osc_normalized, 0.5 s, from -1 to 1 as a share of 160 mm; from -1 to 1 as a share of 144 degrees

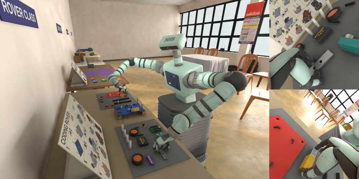R 467 -324 20, 0 1 -100, -100 6 0, 41, tips 13 3 105, 13 75 105, 6 37 55. L 476 427 -3, 0 0 -100, -99 12 0, 8, tips 14 -24 90, 15 -53 91, 5 -37 60. Base. Camera 793 921 560, -31 -88 -35, -94 34 -1

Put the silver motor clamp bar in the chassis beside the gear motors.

[0.002, 0.043, 0.252, 0.000, 0.000, 0.036, 0.36, 0.000, 0.000, 0.000, 0.000, 0.000, 0.000, 0.000, 0.007, -0.018, 0.000, 0.000, 0.000, 0.000, 0.000, 0.000, 1.00, 0.006, -0.005, -0.002, 0.000, 0.000, 0.000, 0.000, -0.001, -0.019, 0.000, 0.000, 0.000]
